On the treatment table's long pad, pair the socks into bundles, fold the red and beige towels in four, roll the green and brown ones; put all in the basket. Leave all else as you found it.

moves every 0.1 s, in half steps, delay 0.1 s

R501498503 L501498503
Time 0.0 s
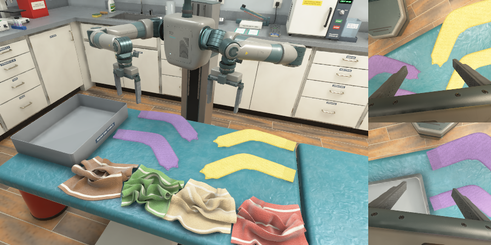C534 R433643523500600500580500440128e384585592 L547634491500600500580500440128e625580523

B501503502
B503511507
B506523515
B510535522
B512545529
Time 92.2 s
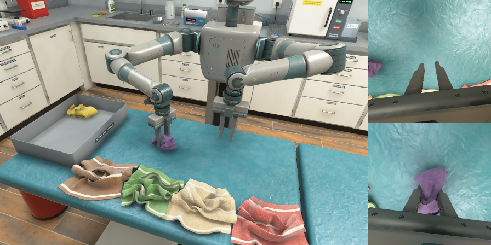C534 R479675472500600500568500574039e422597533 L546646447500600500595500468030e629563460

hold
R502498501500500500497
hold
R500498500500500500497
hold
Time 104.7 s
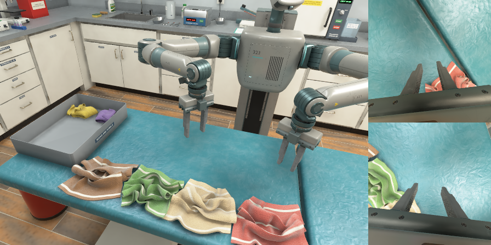C534 R517642445500600500586500551066e467579513 L597649410500600501566501424040e679568433

R593512415498502499500 L511512469499538502500
R590514416498500496497 L509512468499538502500
R590518416495500492500 L509514468498538503500
R590522416494500491497e578518427 L507516467498538506500
R590526416495500490500e581522431 L507518467498538506500
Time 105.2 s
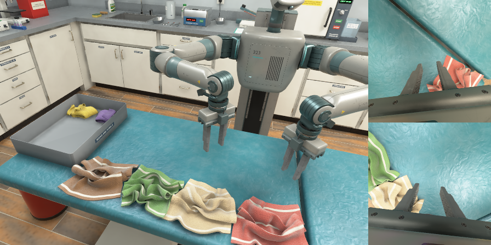C534 R533645430502600500586498551057e479581499 L598652404498600501546501411040e679572432

R590532416495500490497e583522435 L508520465500538507500
R588534416495500490500 L507522464500538507500
R588538416495500490497 L507524464500538507500
R588542416495500490500 L505524463498538506500
R587546418495500490497 L506526461498538506500e491528496
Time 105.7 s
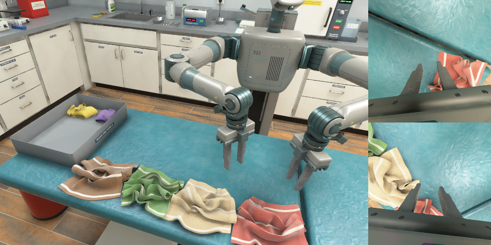C534 R552652411510599498586493551051e499586483 L600657396494600502518503402040e680578432

R584546421495500490500 L506528461498538506500e488526497
R573542431494500491497 L505524467498532506500
R560534444494500491500 L505520474498526506500
R537520465496500495497 L503512485500516504500
hold
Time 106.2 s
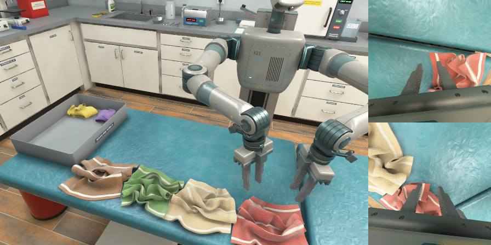C534 R566661397516599496585489551042e515593476 L601662389490599504497503400040e680582431

hold
R502498501
hold
L499498502
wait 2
R496498502 L498496503
R495498504 L495496504
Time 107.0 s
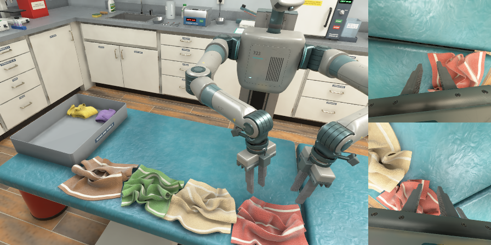C534 R567661396516599495585489551042e516593475 L601662389490599504496503400040e680583431

hold
hold
hold
hold
R509506501493504507500 L498508499495498497500
R514516500486510515500 L496518495489494495500
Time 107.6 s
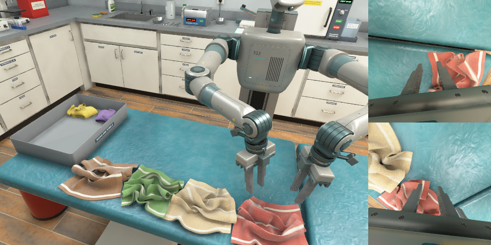C534 R567661396516599495585489551042e516593475 L600662389490599504496503400040e679582431

R519528500480512520500e507496497 L497530493484490492500
R516536498479514522500 L497536493484488492500
R508546498485510516500 L499540494487490494500
R502552497491506511500 L499542497
R499542497 L499534497
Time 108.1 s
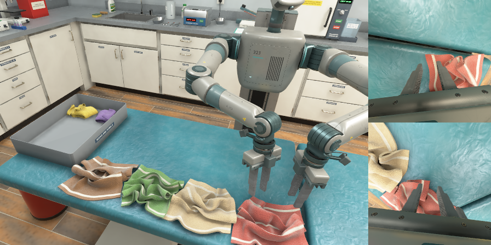C534 R569668395503598483589505545042e517594475 L600669387494600494502494400040e677584431

R498524499
hold
hold
hold
R494502498 L501500503
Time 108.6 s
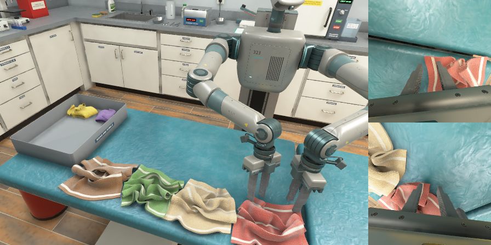C534 R569672395501598482589507544042e517596475 L600672387494600494503494400040e677585431

R488504497 L501504503
R486508496 L501508503
R486510496 L499512502
R489512498 L499514502
R493514500 L499516502
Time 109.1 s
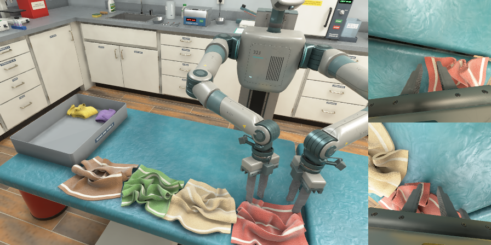C534 R568673394501598482589507544042e517597475 L600673387494600494503494400040e677586431

R494510501
L500506504
hold
hold
R499504502500500500492 L501502503501500498492
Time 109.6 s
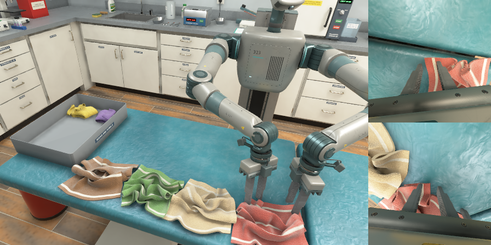C534 R567675394501598482589507545042e517598475 L600675387494600493503493400040e677587431

hold
L499502502500500500492
R501502503500500500492 L499502502500500500500
L500504504500500500492
R501504503501500498492
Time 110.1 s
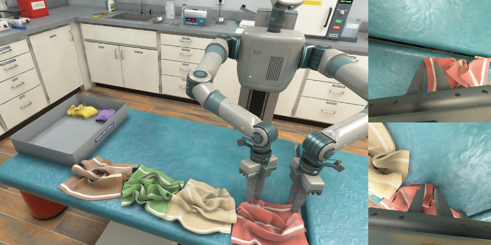C534 R567675393501598481589508544026e517598475 L600675387495600493503493400017e677587431

L500504504501500498493
R501504503501500498492
L501504503501500498496
R501504506500500500496
L500504504502500501497
